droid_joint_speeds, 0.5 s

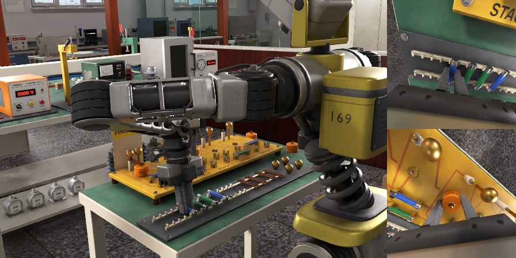R joints 83 10 -94 67 86 -83 8, 515 -26 55, 0 0 -100, 76 -65 0, 43. L joints 93 61 -120 133 -98 72 -109, 263 222 20, -17 0 -98, 0 -100 0, 13. Torso joints 389. Base. Camera -460 820 483, 73 -63 -27, -66 -75 -3

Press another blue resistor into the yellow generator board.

[-0.03, 0.00, 0.03, 0.00, -0.03, 0.00, 0.56, 0.66, 0.00, 0.00, 0.00, 0.00, 0.00, 0.00, 0.00, 1.00, 0.000, 0.000, 0.000, 0.000]
